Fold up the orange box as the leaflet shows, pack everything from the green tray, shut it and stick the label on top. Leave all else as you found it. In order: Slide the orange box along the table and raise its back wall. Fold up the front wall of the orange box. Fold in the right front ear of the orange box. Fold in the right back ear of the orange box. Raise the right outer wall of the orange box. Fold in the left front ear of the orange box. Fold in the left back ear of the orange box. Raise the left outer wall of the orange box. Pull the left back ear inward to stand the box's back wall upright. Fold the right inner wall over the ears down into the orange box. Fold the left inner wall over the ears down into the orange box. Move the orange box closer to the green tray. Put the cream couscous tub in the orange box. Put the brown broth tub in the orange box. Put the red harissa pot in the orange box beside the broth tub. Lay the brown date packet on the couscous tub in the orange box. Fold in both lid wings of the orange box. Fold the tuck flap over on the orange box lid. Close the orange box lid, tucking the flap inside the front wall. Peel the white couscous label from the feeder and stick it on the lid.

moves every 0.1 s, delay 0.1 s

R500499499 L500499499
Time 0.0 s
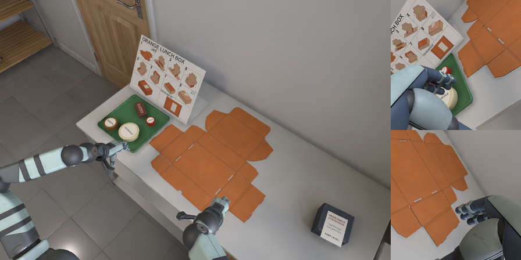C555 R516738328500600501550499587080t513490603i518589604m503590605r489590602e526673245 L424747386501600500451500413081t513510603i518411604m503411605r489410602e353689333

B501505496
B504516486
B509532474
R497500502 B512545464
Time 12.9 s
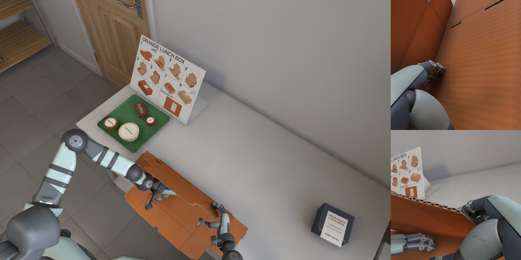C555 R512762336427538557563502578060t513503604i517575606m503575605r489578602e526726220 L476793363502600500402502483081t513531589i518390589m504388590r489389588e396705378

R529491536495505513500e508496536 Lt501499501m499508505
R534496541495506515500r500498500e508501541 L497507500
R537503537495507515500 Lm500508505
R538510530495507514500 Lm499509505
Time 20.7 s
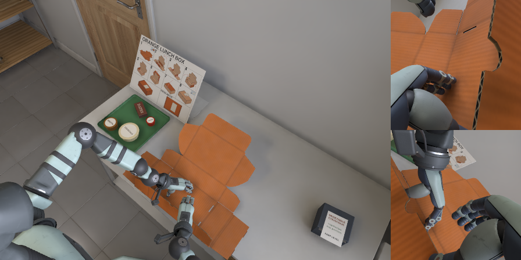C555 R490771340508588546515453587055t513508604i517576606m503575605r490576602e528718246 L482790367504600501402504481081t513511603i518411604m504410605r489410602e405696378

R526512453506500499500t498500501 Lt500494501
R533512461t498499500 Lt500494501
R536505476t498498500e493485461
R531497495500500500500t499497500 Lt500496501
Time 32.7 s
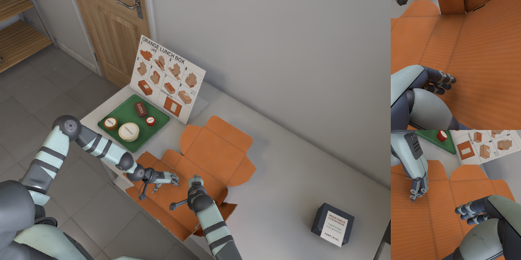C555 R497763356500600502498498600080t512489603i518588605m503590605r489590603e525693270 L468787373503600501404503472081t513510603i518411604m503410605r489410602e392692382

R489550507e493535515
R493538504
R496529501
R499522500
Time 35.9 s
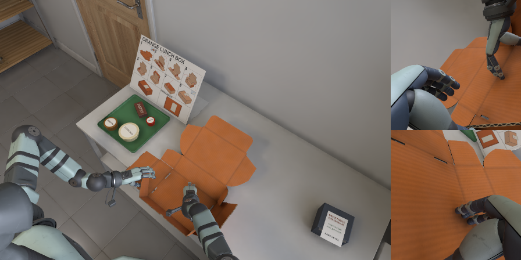C555 R493791360501600503498497600080t513487602i518588605m504593604r489590603e521711278 L451768371550585519421553469062t511499604i517424605m503424605r490424602e355705383

L496501496499500500500
Rt502513504m499495502 L470503517497500501500t503497500
L463500529489498505500
Rt502513504m499494502 L471496532480496508500t501500500
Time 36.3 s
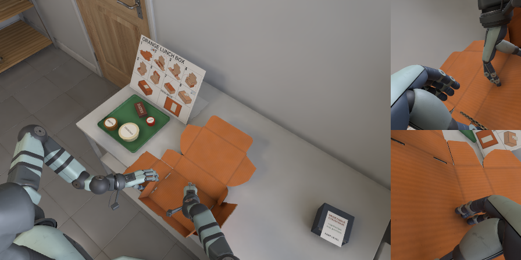C555 R493791360500600504498496600080t513488603i518588605m504593605r489590603e521711278 L451767370549585518421552468059t513496605i517424605m503424605r490424602e354705382

Rm500493502 L478495535475494511500t499501500
Rt503513504 L479496541471492514500t499502500e483473489
Rm500492502 L484499547470489516500e507476499
Rm500492501 L501505550474488517500e537475511
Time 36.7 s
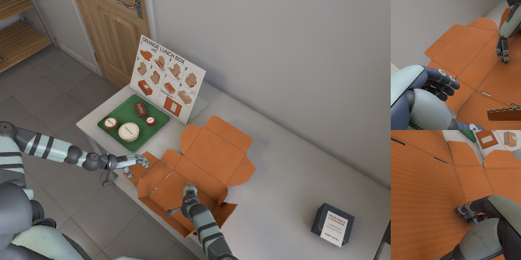C555 R493791360501600504498496600080t513489603i518588605m503593605r489590603e521711278 L438766386534593487419522446059t513496605i517424605m503424605r490424602e342690377

Rt503514503m500491501 L519511551479488517500
Rm500491501 L533516549483487517500
Rt503515504 L539518547486487516500
Rt503516504m500491502 L537519541488489513500
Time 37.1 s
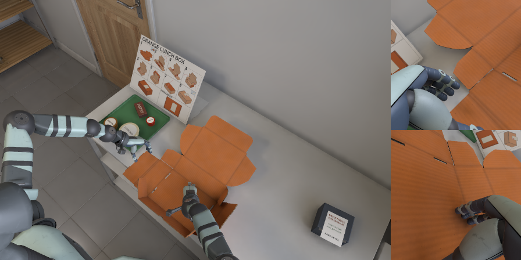C555 R493791360501600503498497600080t513487602i518588605m503592605r489590603e521711278 L446771407516591463429484431060t513497605i517424605m503424605r490424602e372685383

Rt503517504m500490502 L532520536490491511500
L525524525494494507500
Rt502517504 L519529513498497503500
Rm499489502 L510522505
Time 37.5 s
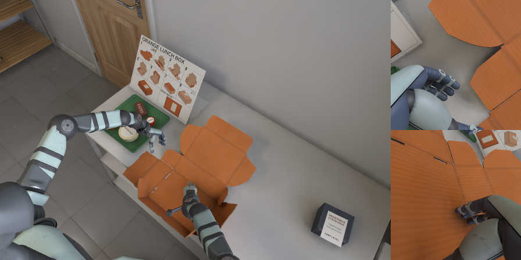C555 R493791360500600503498497600080t513488603i518588605m504592605r489590603e521711278 L457779419508587452440466428060t513497605i517424605m503424605r490424602e392693382

Rt502518504 L503509502
Rm499489502
hold
Rm500489502
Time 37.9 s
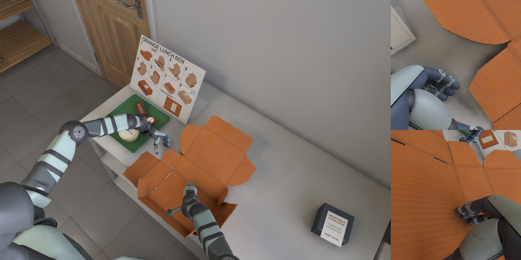C555 R493791360501600504498496600080t513488603i518588605m503591605r489590603e521711278 L460784420508587452441466427060t513497605i517424605m503424605r490424602e396699382

Rt503518505 L506500493499500502500
L513499484496500503500
Rt503518504 L517498478495500504500
L515498480496499503500
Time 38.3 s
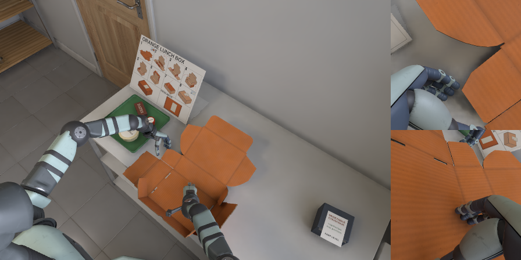C555 R493791360501600504498496600080t513490603i518588605m503588605r489590603e521711277 L462784417507587450441463428060t513497605i517424605m503424605r490424602e398698381

L507493486495498497500
Rm499492501 L496486493494497489500
L488478492492497480500
Rt502516503 L487474483491498473500
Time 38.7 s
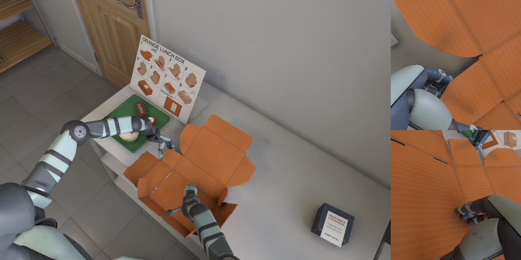C555 R493791360500600504498496600080t513490603i518588605m504589605r489590603e521711278 L466781410512582444442460429060t513497605i517424605m503424605r490424602e396696382

L496474473495501474500
L509477466502505480500
Rm500493502 L523486464505506487500
Rm500494502 L529498468504505493500i501502500
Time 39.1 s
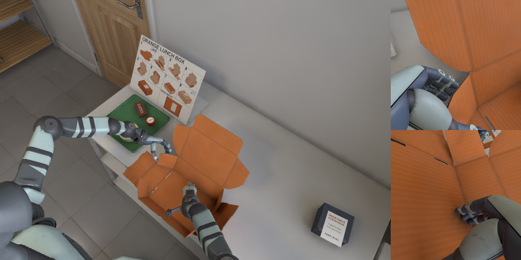C555 R492791360501600503498497600080t512490603i518588605m503588605r489590603e521711278 L464770401537570440430479432061t513497605i517423605m503424605r490424602e374696385

L511504492499501500500i500501500
L482506521494496505500m502501500
L455502525493492501500
Rt502515503m499494501 L440499509493491493500
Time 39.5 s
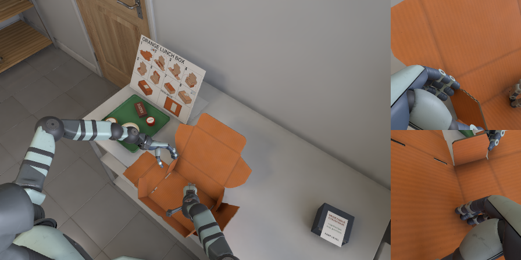C555 R493791360500600504498496600080t513490603i518588605m504589606r489590603e521710278 L466770399539569439430480432060t513497605i518424605m504424605r490424602e370696385

L434495491494490485500i499501500m500501500
L433494481495489481500
Rm500495501 L443503468496486479500
Rm500495501 L456516457495484478500
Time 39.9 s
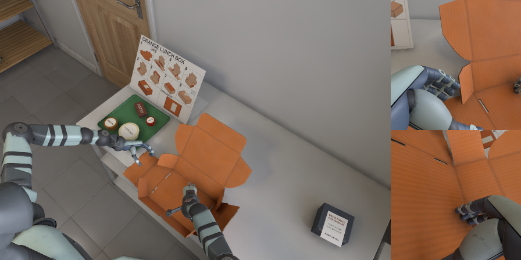C555 R492791360501600503498497600080t512490603i518588605m503589605r489590603e521711278 L442768396559555441436487424060t513497605i518425605m504424605r490424602e345700379

Rt503514503 L468523452494484480500
Rm500495501 L476525454494484482500
L480527455495485484500
Rm500496501 L483529456495486485500
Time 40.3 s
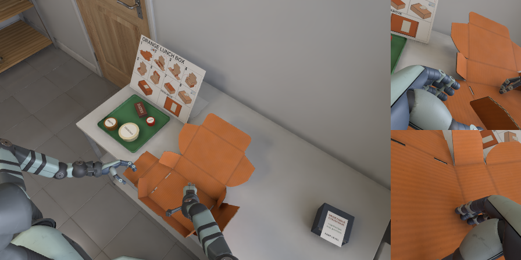C555 R493791360501600503498497600080t513490603i518588605m503589605r489590603e521711278 L428775378584531455453498412060t513497605i518425605m504424605r490424602e332711371

L486530458495486485500
L496536467496489488500e525567483
Rt503514503 L510546480e517559474
Rm499497501 L514539491e510540478
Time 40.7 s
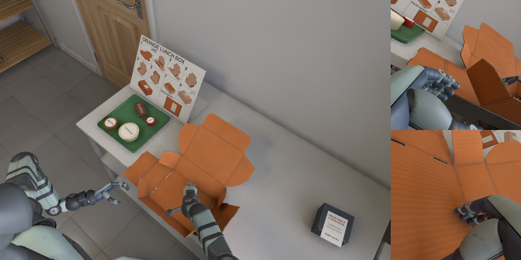C555 R493791360501600503498497600080t513490603i518588605m504589605r489590603e521711278 L423788362595511470470500405060t513497605i518425605m504424605r490424602e343735369

Rt502513503 L508520497e504518489
Rt502512503
Rt502511503 L500500500500500500500
Rm499498501
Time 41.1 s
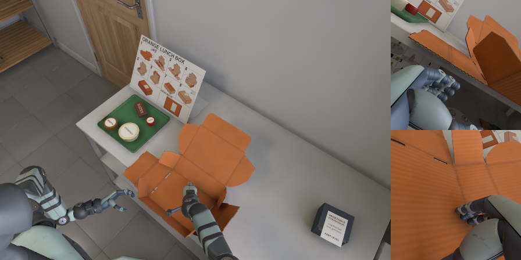C555 R493791360501600503498497600080t513490603i518588605m503588605r489590603e521711278 L426798360595509471471500404060t513497605i518425605m504424605r490424602e345746364

Rt502510502 L501500500
L507499509
L516498521e501496503
Rm500499501 L519497525e501495504
Rt503509502 L514496519
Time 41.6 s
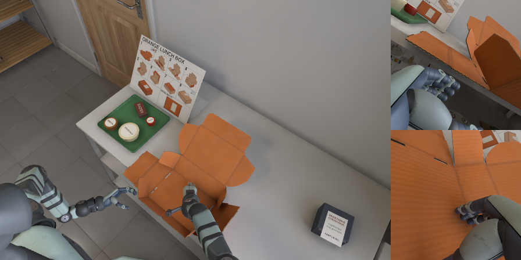C555 R492791360500600503498497600080t512490603i518588605m503588605r489590603e521711278 L429797364595509471471500404060t513497605i518425605m504424605r490424602e346745364

Rt502508502 L507489512500500502500
Rt502507501m499500501 L503481507499502505500
Rt502506501 L503475503496504508500
Rt502505501 L505469501493507511500i500499500
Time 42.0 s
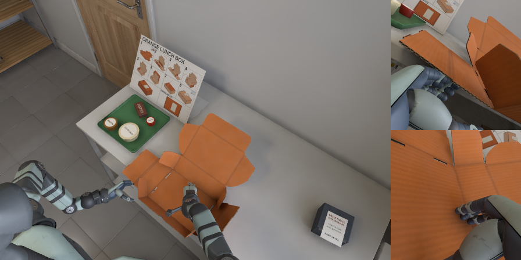C555 R493791360500600504498496600080t513489603i518588605m504588605r489590603e521711278 L433793370595512470470498405060t513497605i517425605m504424605r490424602e345739368

Rm499500501 L511467501489510514500i501499500
L517466501486513517500
Rt502504500 L523469499486516520500
Rm500501500 L527473496491518524500
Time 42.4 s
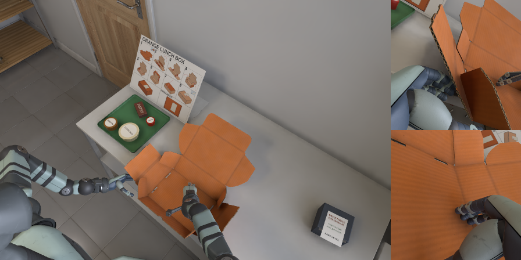C555 R493791360501600503498497600080t513490603i518588605m503589606r489590603e521711278 L437781370586524455460477411060t513497605i516425605m504424605r490424602e336719372

L530479495496519526500i502500501
L533487494501521526500i503500501
Rt501502501i500499500m500499500 L533494494504521526500
Rt500507502i500496501m500497500 L532500494505521525500
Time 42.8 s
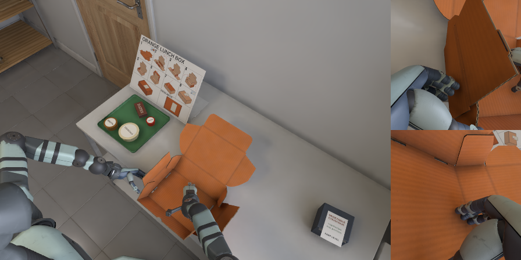C555 R493791360501600503498497600080t513490602i518588605m503589605r489590603e521711278 L447773368559545434451455425060t513497605i517425606m504424605r490424602e344707378

Rt500515503i500492502m500496501 L527503494504518519500
Ri500496501 L518502495502510510500i502496499
Rt500512503i500501500m500498501 L504500497500501500500i502494499
Rt500509503m500498501 L489498500498491489500
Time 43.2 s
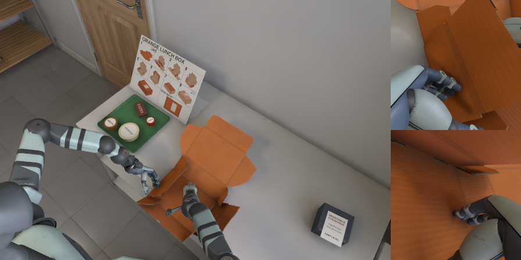C555 R493791360500600503498497600080t512489602i518580607m503588605r489590603e521711278 L455773366529561427449445434058t513497605i518428606m504424605r490424602e366699385

Rt500507502i500503499 L478499503496484481500i502495500
Rt500506502i500503499m500499501 L472502505495480476500i501496500
Rt500504501i500504499 L471507506495480475500i500498500
Ri500505498 L472512506497481475500i499500500
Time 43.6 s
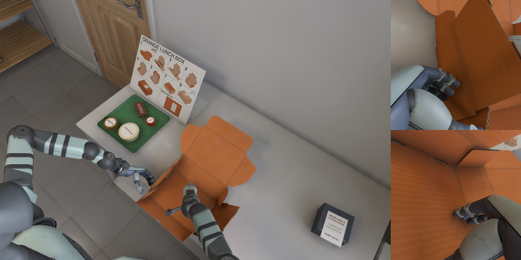C555 R492791360500600503498497600080t512489603i518581607m503588605r489590603e521711278 L448772367555549432451454426061t513497605i520422605m504424605r490424602e347706380

Ri500505498m501500500 L475516504501483477500i499502500
Rt501503501i500504499 L480518502506486482500i498503500
Rm500501500 L480512509509492489500
Rt500502501i500504499 L473496528509502497500i499502500
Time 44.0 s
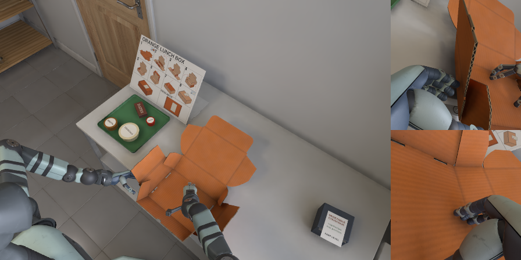C555 R493791360500600503498497600080t512489603i518584606m503588605r489590603e521711278 L438778370582527449457470415061t513497605i519423605m504424605r490424602e335715373

R500510495 L468481543510511502500
L470473546512517505500
Ri500501500 L479470540514520507500
L492466531518524508500
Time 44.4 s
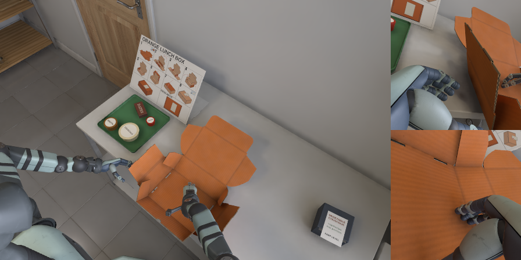C555 R492791360501600504498496600080t512489603i518588605m503588605r489590603e521711278 L426772384576535445447483417060t513497605i518424605m504424605r490424602e327709368

Rt501502501 L502462523521528508500
L509460517523531508500
L513459514524532508500
L516460513525532508500e541476524
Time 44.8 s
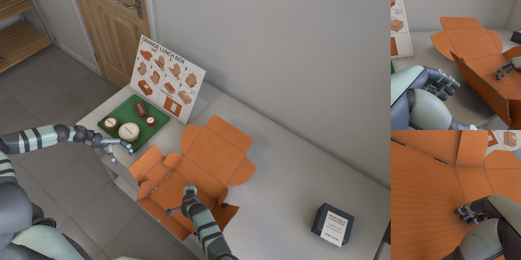C555 R492791360501600504498496600080t512489603i518587605m503588605r489590603e521711278 L424758395547560435420497440060t513497605i518424605m504424605r490424602e330703371

L521464511525532507500e551471523
L529472509524533505500
L540480509524533502500
L552489508524534499500
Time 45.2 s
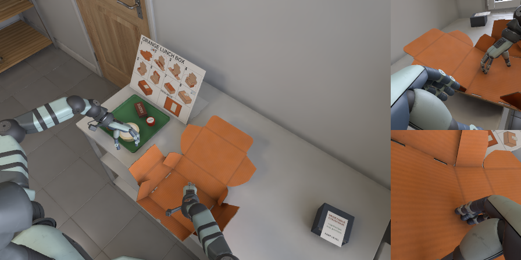C555 R492791360501600504498496600080t512489603i518587605m503588605r489590603e521711278 L433743401509587451401504489060t513497605i518424605m504424605r490424602e357688382

L559496507523534497500
L561501506522533497500
L555507503519528497500
L545518499513520497500
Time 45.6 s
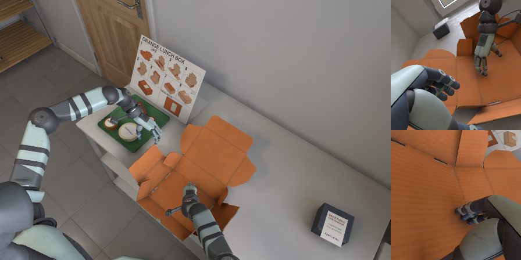C555 R492791360500600504498496600080t512489603i518587605m503588605r489590603e521711278 L454741405496597477405504532060t513497605i518424605m504424605r490424602e383681382

L534530497508512498500
L525540495
L518537494
L509521496
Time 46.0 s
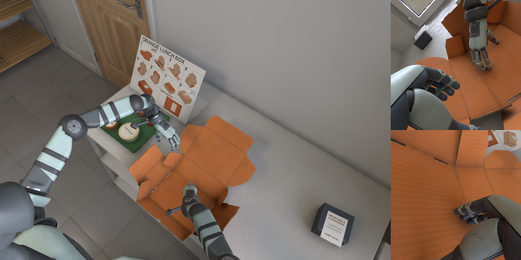C555 R492791360500600504498496600080t512489603i518587605m503588605r489590603e521711278 L470753405495599491414500551060t513497605i518424605m504424605r490424602e401687378

L503506498
hold
L499500499
L500504500t500498500i500503500m500503500r500503500
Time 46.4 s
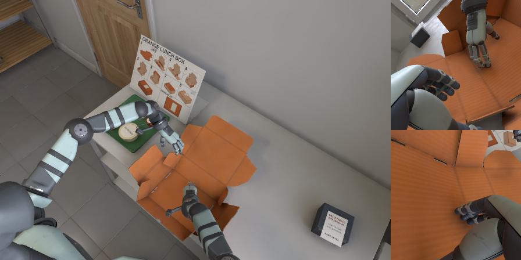C555 R492791360500600504498496600080t512489603i518587605m503588605r489590603e521711278 L472758404495599491414500551060t513497605i518424605m504424605r490424602e404691378

L501513501500501500500t500496500i500505500m500505500r500505500
L501521501i500505500m500505500
L501525501t500496500i500505500m500505500r500505500
L500525500t499496500
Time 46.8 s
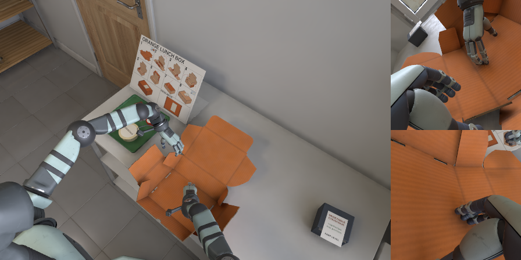C555 R492791360500600504498496600080t512489603i518587605m503588605r489590603e521711278 L472763404495599491415501552053t513494605i517429605m504428605r490428602e405694378

L500524499
L500519499t500493500i500505500m500502500
L500510499t500501500i500501500m500501500
Lt500500499i500499500m499500500
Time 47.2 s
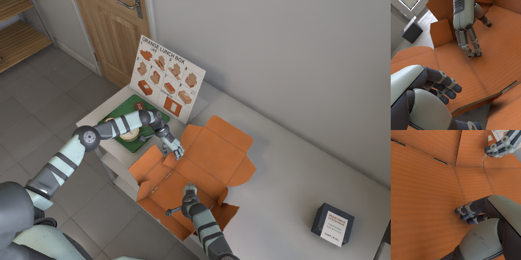C555 R492791360500600504498496600080t512489603i518587605m503588605r489590603e521711278 L473773404495599491415501552045t512490605i517433605m504432605r490431602e407701377

Lt500501500i500498500
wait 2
Lt500499500i500501500m501501500r500501500
Lt500495500i500505500m501505500r500505500
hold
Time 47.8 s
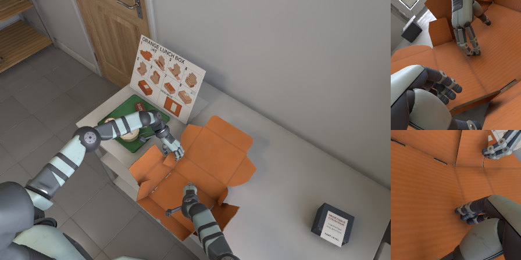C555 R492791360500600504498496600080t512489603i518587605m503588605r489590603e521711278 L473773404495599491414501552044t513489605i517433605m503432605r490431602e407701377

Lt500495500i500505500m500505500r500505500
Lt500495500i500505500m500505500r500505500
Lt500496500i500505500m500505500r500505500
Lt500495500i500505500m500505500r500505500
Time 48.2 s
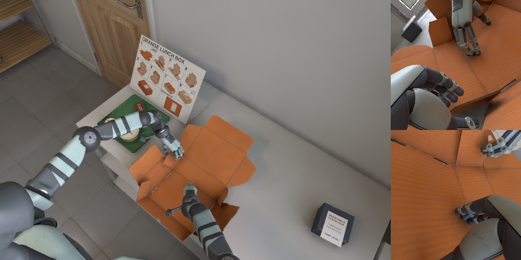C555 R492791360500600504498496600080t512489603i518587605m503588605r489590603e521711278 L473773404495599491414501552031t513483605i517439605m504439605r490438602e407701377

Lt500495500i500505500m500505500r500505500
Lt500495500i500505500m500505500r500505500
Lt500495500i500505500m500505500r500505500
Lt500495500i500505500m500505500r500505500
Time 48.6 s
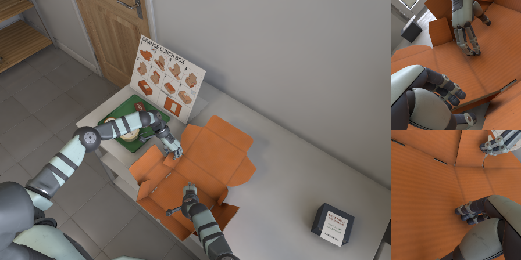C555 R492791360500600504498496600080t512489603i518587605m503588605r489590603e521711278 L473773404495599491414501552020t513478605i517445605m504445605r490444602e407701377

Lt500495500i500505500m500505500r500505500
Lt500495500i500505500m500505500r500505500
Lt500494500i500505500m500505500r500506500
Lt500499500i500505500m500505500r500501499
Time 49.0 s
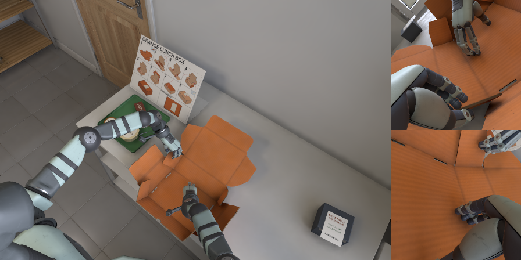C555 R492791360500600504498496600080t512489603i518587605m503588605r489590603e521711278 L473773404495599491414501552009t513473605i517451606m504451605r490449603e407701377

Li500506500m500505500
Lt500494498i500502499m500501499r500503499
Lt501485495i500505497m500503498r500502499
Lt502477492i499509495m500505497
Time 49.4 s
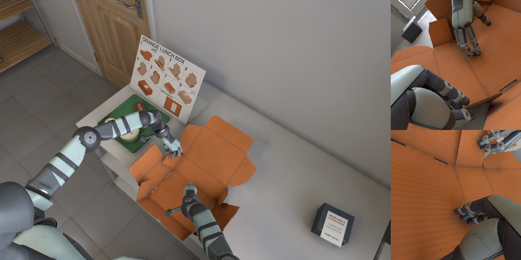C555 R492791360500600504498496600080t512489603i518587605m503588605r489590603e521711278 L473773404495599491415501552005t512472605i517457606m504453606r489449602e407701377

Lt503478491i499508494m500508496r500504499
hold
Lt504482492i500509496m501510495r501505498
Lr501506498
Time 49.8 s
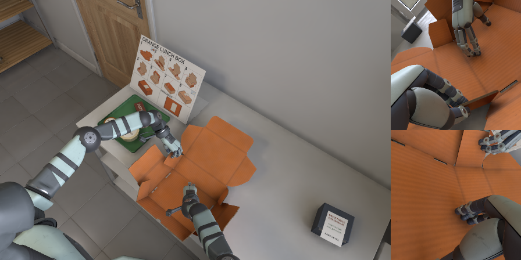C555 R493791360500600504498496600080t512489603i518587605m503588605r489590603e521711278 L473773404496600491415501552000t511467604i516457604m503451606r489448603e407701377

hold
hold
L496500495503497499500
L494498488506496498500e473487512
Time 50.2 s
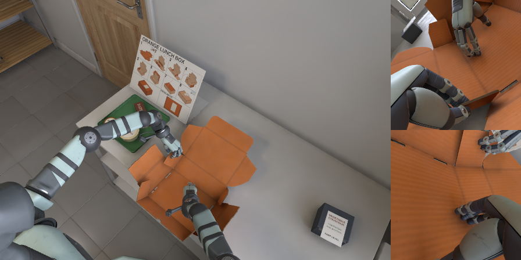C555 R493791360500600504498496600080t512489603i518587605m503588605r489590603e521711278 L473773404496600491415501552000t512468604i518458604m504452606r489449602e407701377

L493498484507495497500e467489513
L493499484507495497500e469494510
L493501484508495497500
L494502484508495497500i499507497r500504499
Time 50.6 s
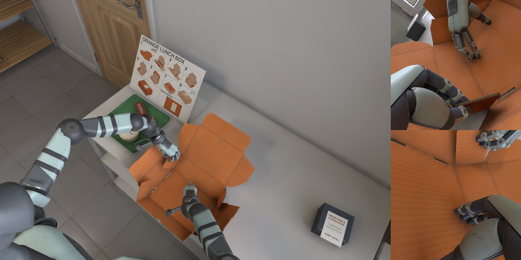C555 R492791360500600504498496600080t512489603i518587605m503588605r489590603e521711278 L471772398502600502411501546000t512468604i518458604m504453605r489449602e394696382

L494503483507495497500
L495504484507495497500
L496506484507495497500
L496507485507495497500
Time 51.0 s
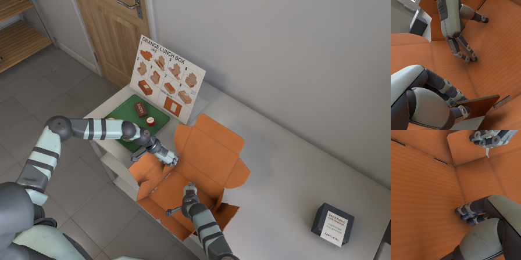C555 R492791360500600504498496600080t512489603i518587605m503588605r489590603e521711278 L470773393507599514409500541000t511467604i517458604m504454605r489449602e385695384

L496508485507495497500
L496509485507495498500t505482493i500508496r501504499
L497510486508495498500
R501505495 L498511487508495498500
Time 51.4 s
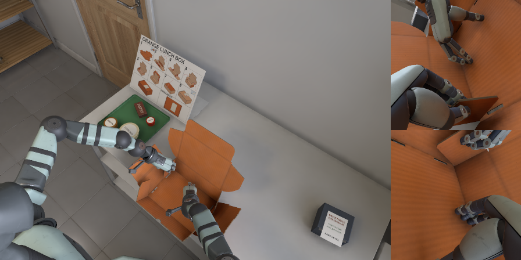C555 R492791360500600504498496600080t512489603i518587605m503588605r489590603e521711278 L468775387510596525406500534000t512467604i517458604m504455604r490451602e380696385

R503482489 L497511488507495498500
R506456483e512475480 L496511490507496498500
R508435482t500499499i500502499 L496508493505497499500
R510435479501501502500
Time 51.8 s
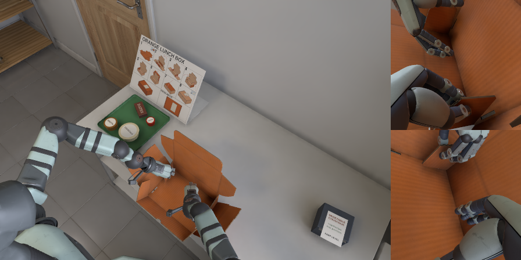C555 R494780356500600503498497600080t513491604i518587605m503589605r489590603e523705274 L468779383511593536404500529000t512467604i517457604m504455604r490452602e379697385

R517443473502506507500t500499500
R525453464503511512500
R533462455505515518500e510499429
R537469450507518522500e504509419
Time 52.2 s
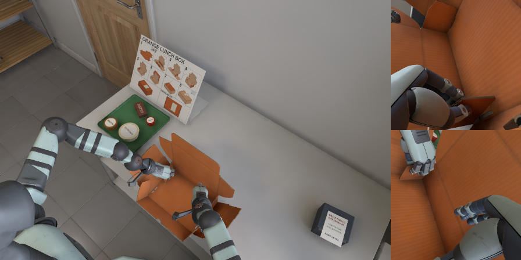C555 R504755341485598510513493599080t512490603i517586605m503589605r489590603e529693248 L468779383511592537404500528000t512467604i517457604m504455604r490452602e379698385

R537476449508518523500e495513419
R533483451511518524500
R523498454515516526500
R514511457520515527500 Lt505482492i499510495r500501500
